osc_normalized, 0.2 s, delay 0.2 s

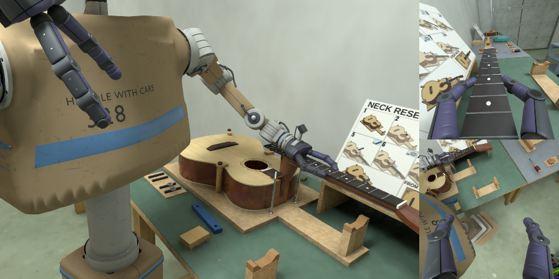R 232 -163 536, 32 46 -83, 69 -71 -13, 126, tips 0 -74 146, 0 74 147. L 367 492 219, 92 -34 -22, -35 -94 -4, 43, tips 0 30 146, 0 -30 146. Base. Camera 528 -397 612, -51 79 -35, 83 56 4

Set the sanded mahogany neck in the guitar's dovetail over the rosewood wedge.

[0.000, 0.000, 0.000, 0.000, 0.000, 0.000, -1.00, 0.000, 0.000, 0.000, 0.000, 0.000, 0.000, -0.002, 0.003, -0.103, -0.007, -0.002, 0.000, 0.54, 0.000, 0.000, 0.000, 0.000, 0.000, 0.000, 0.000, 0.000, 0.000]
